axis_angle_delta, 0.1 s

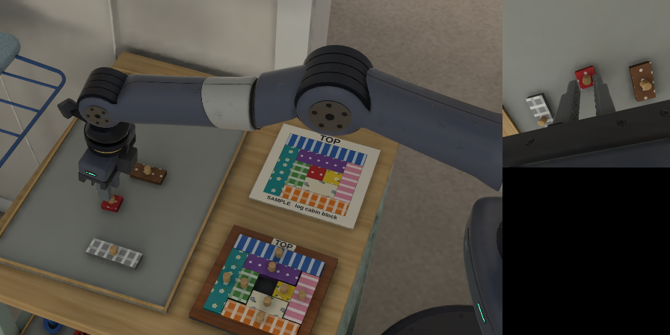R 753 -165 55, 12 -5 -99, -36 -93 0, 20. Base. Camera 542 641 1060, -2 -64 -77, -100 2 1

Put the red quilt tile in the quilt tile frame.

position: 0.0 0.0 -0.8; rotation: -0.40 -0.78 -0.48 0.1
base: 0.0 0.0 0.0
